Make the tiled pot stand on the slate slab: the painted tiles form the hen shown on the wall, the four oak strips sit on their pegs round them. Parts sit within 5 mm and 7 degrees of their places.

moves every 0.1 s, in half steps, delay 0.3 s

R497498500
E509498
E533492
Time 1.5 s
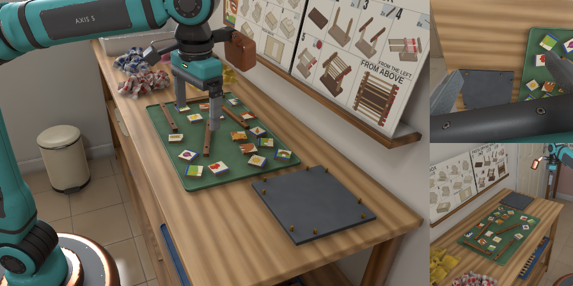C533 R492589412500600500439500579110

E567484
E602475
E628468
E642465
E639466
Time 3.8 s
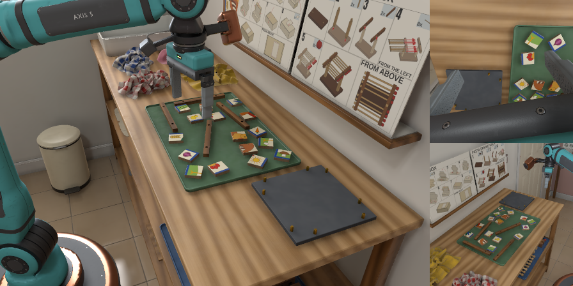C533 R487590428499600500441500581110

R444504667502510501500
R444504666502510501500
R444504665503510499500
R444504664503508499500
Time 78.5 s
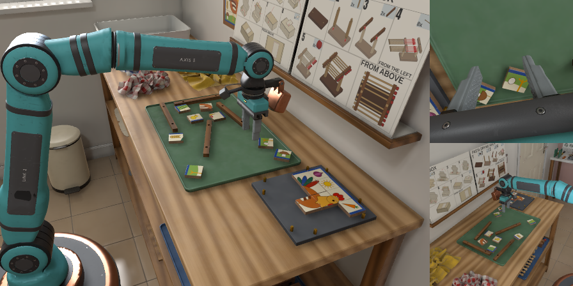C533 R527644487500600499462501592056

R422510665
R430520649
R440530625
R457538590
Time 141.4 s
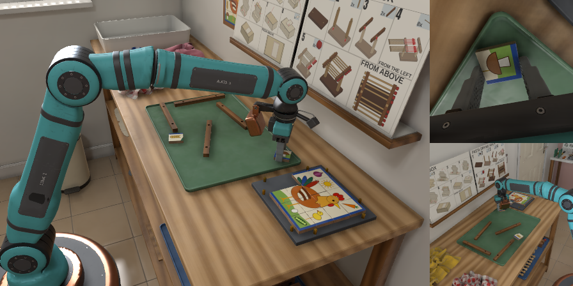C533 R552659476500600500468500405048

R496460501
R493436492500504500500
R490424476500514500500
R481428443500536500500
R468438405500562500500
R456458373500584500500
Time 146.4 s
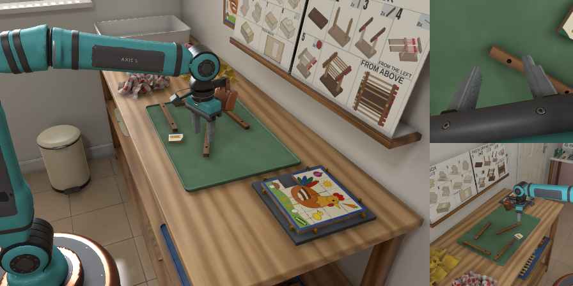C533 R490644482500600499439501579056

R429538560502550501500
R455538540502534501500
R476528522
R488514510500510500500
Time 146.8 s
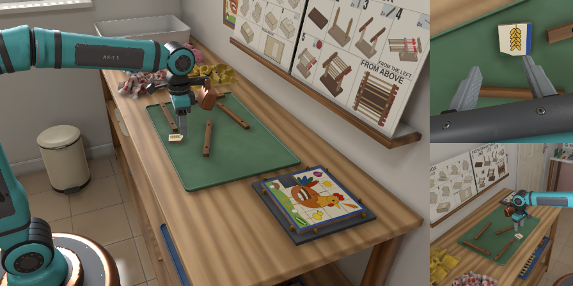C533 R472648497500600500479500598056

R494504503
hold
hold
hold
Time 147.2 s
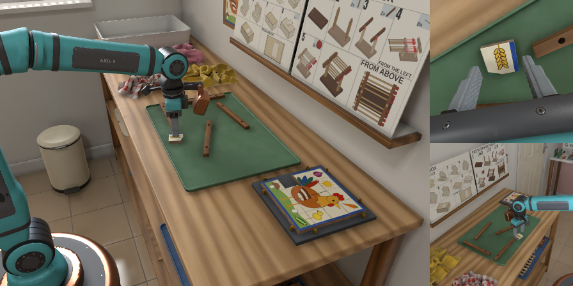C533 R468652501500600500490500600056

hold
hold
R500498498
R500498496
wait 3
R498498500
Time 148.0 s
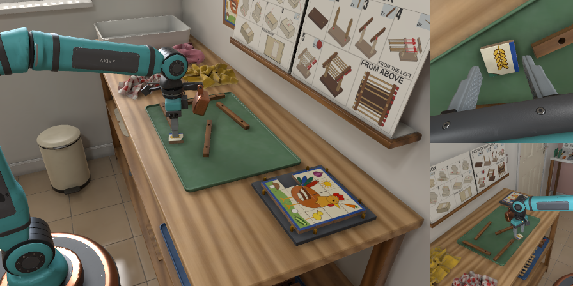C533 R468652501500600500490500600056

hold
R498506500
R498522498
R498534498
R498536498
R498528500
R498518500
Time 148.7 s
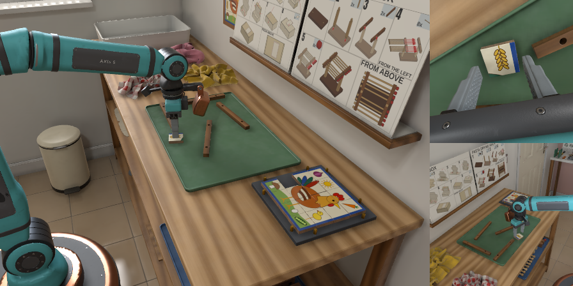C533 R468653501500600500490500600056

hold
hold
R498498498500500500490
hold
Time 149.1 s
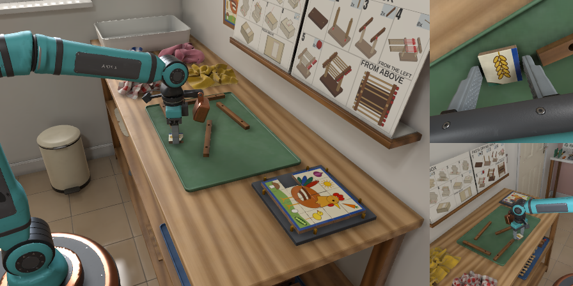C533 R468659501500600500490500600056

hold
hold
R498484500
R498460500
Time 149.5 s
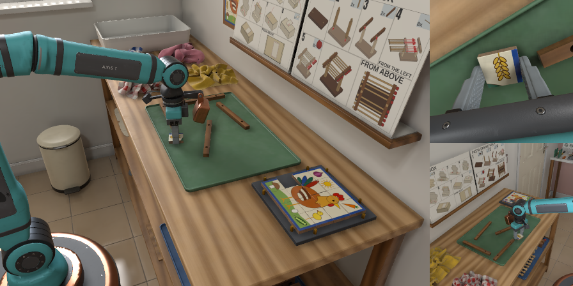C533 R468659501500600500490500600048

R507438495500498500500
R522428484
R552430463500494500500
R589440439500492500500
R620456416500488500500
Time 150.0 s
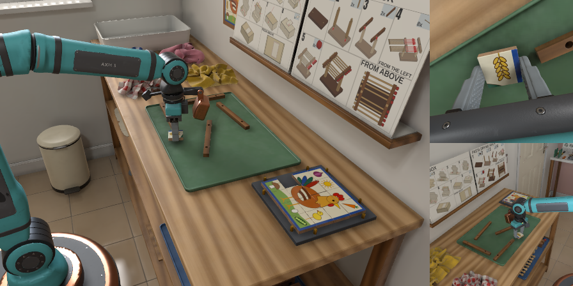C533 R468655501500600500490500600048

R636474406500486500500
R641488400500486500500
R643494399500486498500
R644498398500486498500
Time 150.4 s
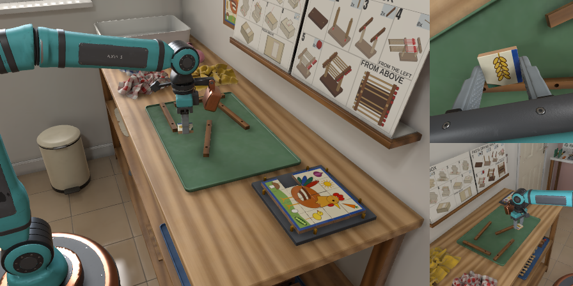C533 R480645493500600500486500599048

R645498398498486498500
R643498398498486500500
R643498398498486500500
R644502399498486499500
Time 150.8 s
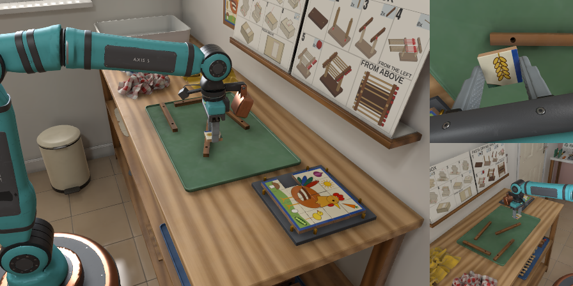C533 R502644478500600501479499598048

R644508399499486498500
R635518407499488498500
R617528418501488498500
R589536437
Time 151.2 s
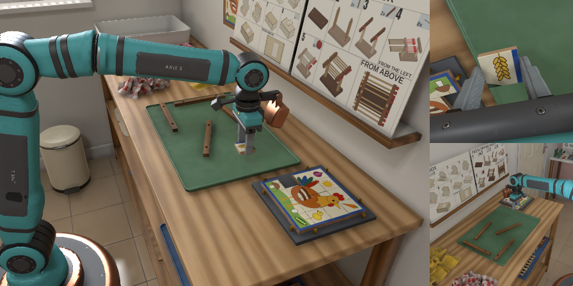C533 R525644462499600500471499596048

R562540456500494500500
R536532473498496499500
R518520487
hold
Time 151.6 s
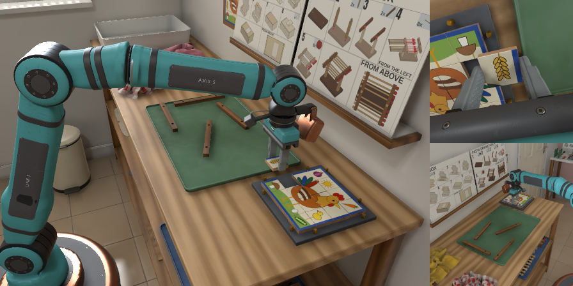C533 R545648448500600501465499594048

hold
hold
hold
hold
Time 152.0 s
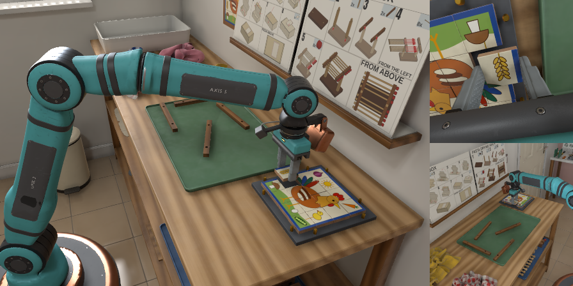C533 R550652445500600500463500593048

R496496500
R495496502
hold
hold
R497496501
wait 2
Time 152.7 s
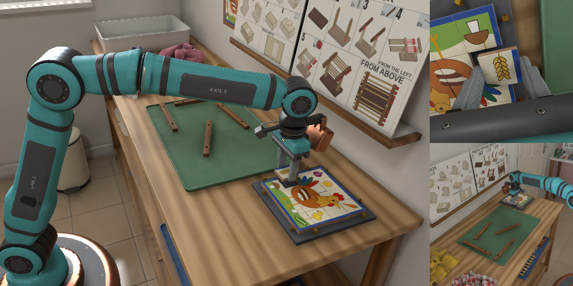C533 R550653445500600500463500593048

R497502501
R497506501
R497514501
R498518499
R496520499
R498516499
R497510501
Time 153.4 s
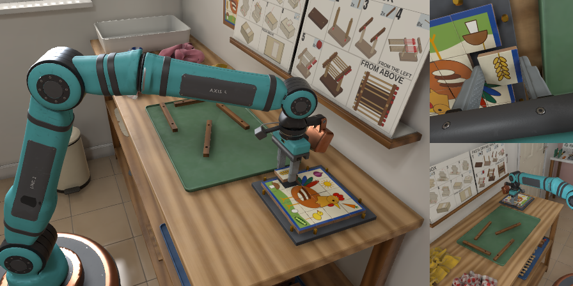C533 R550654445500600500463500593048

R497504501
R497502501
R497500501500502500504
hold
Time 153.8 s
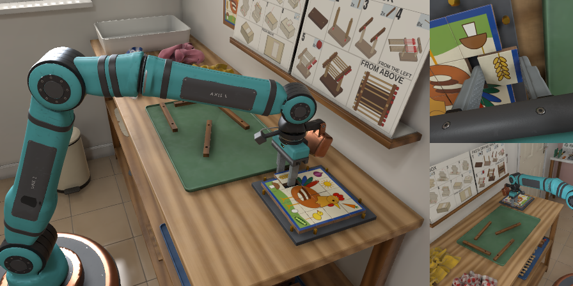C533 R550657445500600500463500593048

R497496501498500499500
R498492499491500495500
R498488499482500491500
R496486499476500491500
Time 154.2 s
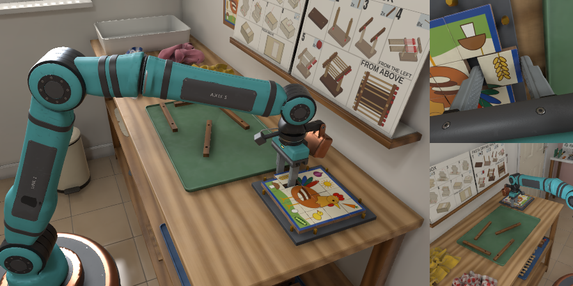C533 R550658445500600500464500593052

R499486497474500490500
R502490490479500492500
R505494482
R506496479
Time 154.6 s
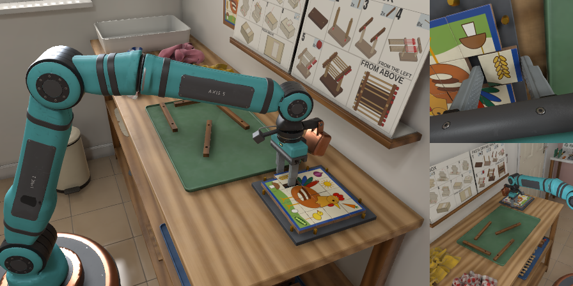C533 R550657445503600493464508593052

R506496479
R504496484
R502496490
hold
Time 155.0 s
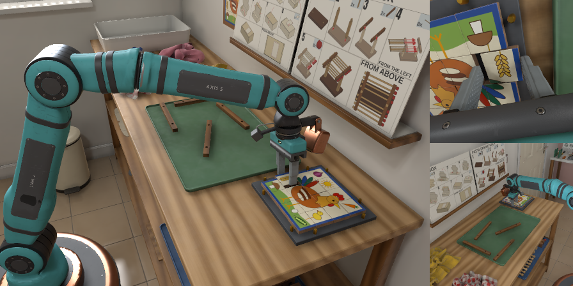C533 R551656443506599484465517592052

hold
hold
R496480500
R494462504500498500500
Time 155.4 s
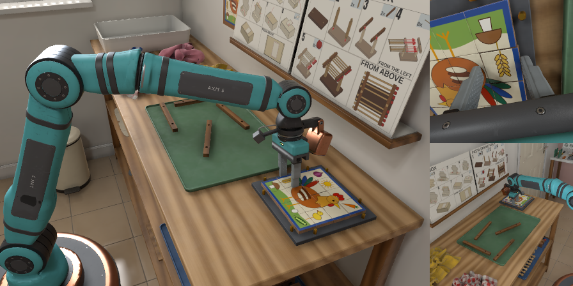C533 R552656441506599484465517592052

R483442517506492502500
R469436535511484504474
R439444566516468509500
R412456595518450510500
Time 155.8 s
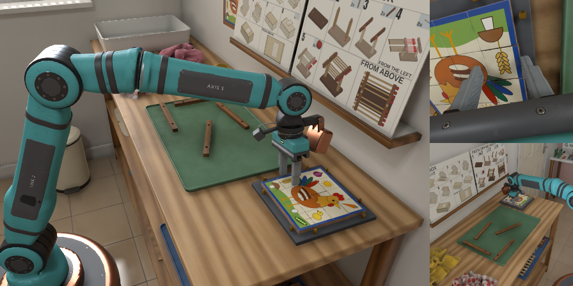C533 R552653441506599484464517592052

R391474619519438511500
R381484626516432512500
R379494626512432511500
R379498626506432508500
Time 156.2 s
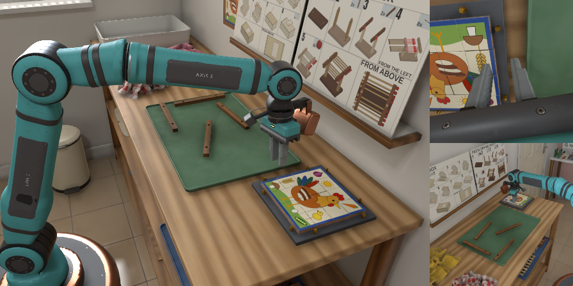C533 R542645451504600493447508585026

R380498626503432503500
R381498626501430502500
R381500624501430502500
R383506620501432502500
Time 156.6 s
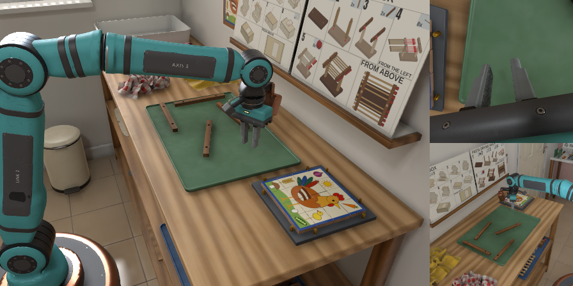C533 R524644471500600499420501560026

R394518610501440502500
R410528593502450499500
R435538568502462500500
R456540545502474500500
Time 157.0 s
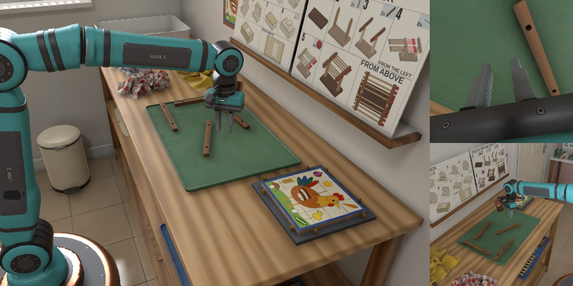C533 R506644490500600499403500526026

R476530524
hold
hold
hold
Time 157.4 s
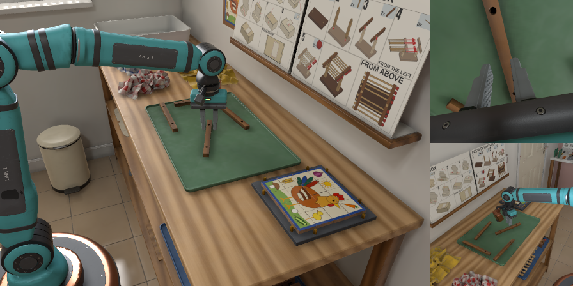C533 R495651502501600500400501504026

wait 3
R498498498
hold
hold
R498514498
R498530498
R498534498
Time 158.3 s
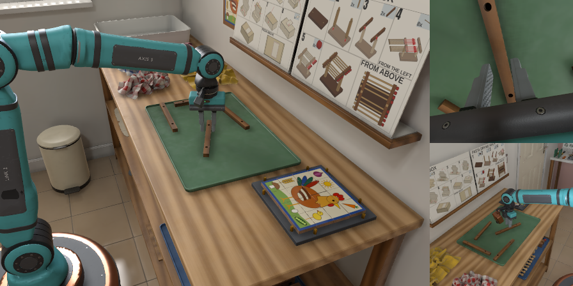C533 R495652502500600500400500504026

R498528500
R498514500
R498506500
hold
